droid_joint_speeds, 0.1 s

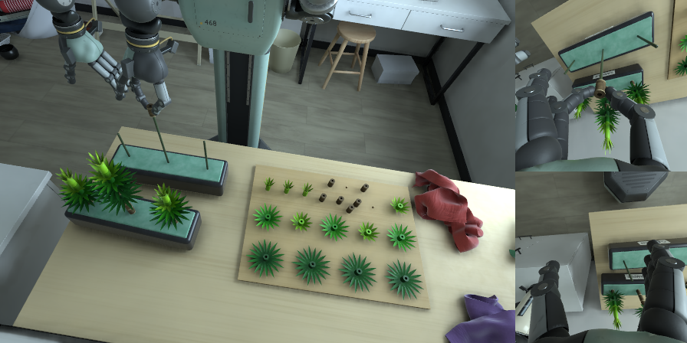R joints 154 62 -133 135 -83 30 64, 372 -320 251, 0 0 -100, 0 100 0, 126, tips 0 -75 145, 23 74 147, 0 74 147, -23 74 147. L joints 134 -3 -106 90 -65 36 73, 479 -119 311, 13 -9 -99, 43 90 -3, 11, tips 0 13 144, 23 -79 145, 0 -15 146, -23 -79 145. Torso joints 694. Base. Camera 936 159 805, -55 -1 -84, -14 99 8

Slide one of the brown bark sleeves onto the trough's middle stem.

[0.00, 0.00, 0.00, -0.01, 0.00, 0.00, -0.01, 0.00, 0.000, 0.000, 0.000, 0.000, 0.000, 0.000, 0.000, 0.000, 0.000, 0.000, 0.000, 0.000, -0.04, -0.01, -0.01, 0.01, 0.01, -0.04, 0.02, 1.00, 0.000, 0.000, 0.000, 0.000, 0.000, 0.000, 0.000, 0.000, 0.000, 0.000, 0.000, 0.000, -0.001, 0.000, 0.000, 0.00]
